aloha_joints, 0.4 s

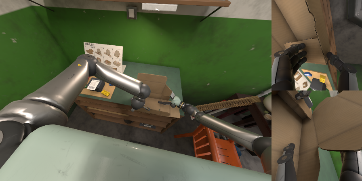R joints 39 49 -87 78 17 36 82, 572 -128 880, 45 88 -12, 45 -11 88, 126, tips 0 -74 146, 23 74 146, 0 74 147, -23 74 147. L joints 80 15 -111 112 -83 -39 171, 450 72 881, 39 11 -92, -87 39 -32, 56, tips 0 37 144, 23 -39 146, 0 -36 146, -23 -36 146. Torso joints 815. Base. Head 11 54. Camera 124 11 1532, 57 12 -81, 20 -98 0
[1.397, 0.258, -1.931, 1.962, -1.455, -0.686, 2.977, 0.44, 0.000, 0.037, 0.144, 0.023, -0.039, 0.146, 0.000, -0.036, 0.146, -0.023, -0.036, 0.146, 0.683, 0.856, -1.522, 1.368, 0.290, 0.624, 1.434, 1.00, 0.000, -0.074, 0.146, 0.023, 0.074, 0.146, 0.000, 0.074, 0.147, -0.023, 0.074, 0.147, 0.815, 0.000, 0.000, 0.000, 0.200, 0.949]

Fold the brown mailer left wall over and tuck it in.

[1.412, 0.238, -1.944, 1.945, -1.461, -0.652, 2.985, 0.36, 0.000, 0.032, 0.144, 0.023, -0.032, 0.146, 0.000, -0.031, 0.146, -0.023, -0.031, 0.147, 0.683, 0.856, -1.534, 1.359, 0.286, 0.617, 1.412, 1.00, 0.000, -0.096, 0.132, 0.023, 0.074, 0.147, 0.000, 0.074, 0.147, -0.023, 0.074, 0.147, 0.814, 0.000, 0.000, 0.000, 0.199, 0.949]
